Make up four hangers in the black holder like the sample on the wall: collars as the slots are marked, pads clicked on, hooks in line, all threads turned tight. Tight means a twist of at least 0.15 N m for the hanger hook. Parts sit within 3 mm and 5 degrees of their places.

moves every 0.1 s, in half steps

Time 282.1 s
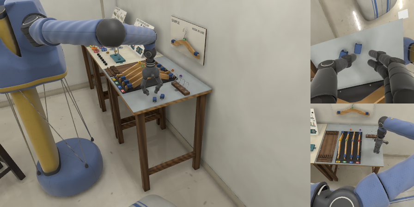C533 R494687586499600500400499493032t500472676i515527678m485527679e457563493

R513506489499520498500
hold
hold
hold
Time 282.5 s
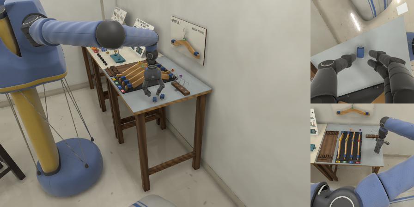C533 R496688584500600500400499502032t500472676i515527678m485527679e456564492

hold
R502512499
R506526500
R504532501
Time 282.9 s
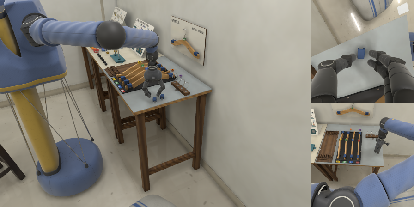C533 R497691584500600500400500502032t500472676i515527678m485527679e457565493

R500530500
R498526501
R496522501
R496510501
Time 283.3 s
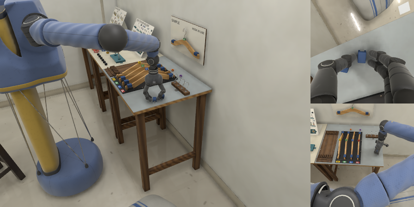C533 R497698584499600500400499502032t500472676i515527678m485527679e458568494

hold
hold
R498498501t500505500i500495500m500494499
hold
